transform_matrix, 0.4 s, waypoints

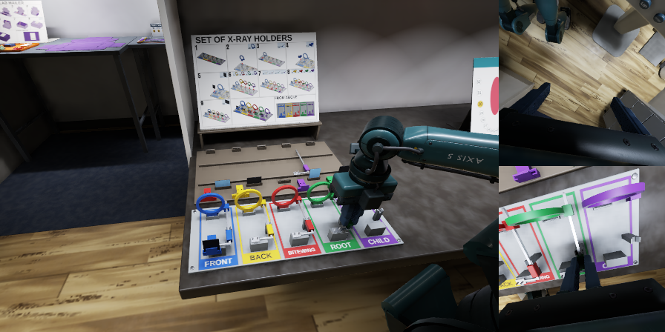R 308 -408 48, 1 1 -100, -35 -94 -1, 11. L 285 379 242, 0 0 -100, 0 100 0, 110. Base. Head -29 37. Camera 105 -42 464, 70 -39 -60, -48 -87 0
right matrix: 0.937 -0.350 0.009 0.308 -0.350 -0.937 0.007 -0.408 0.005 -0.010 -1.000 0.048; gripper: 0.011
left matrix: -1.000 -0.002 0.001 0.285 -0.002 1.000 -0.001 0.379 -0.001 -0.001 -1.000 0.242; gripper: 0.110
base: 0.000 0.000 0.000
head: -0.506 0.647

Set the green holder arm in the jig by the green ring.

right matrix: 0.936 -0.351 0.011 0.310 -0.351 -0.937 -0.002 -0.409 0.011 -0.002 -1.000 0.049; gripper: 0.000
head: -0.504 0.647
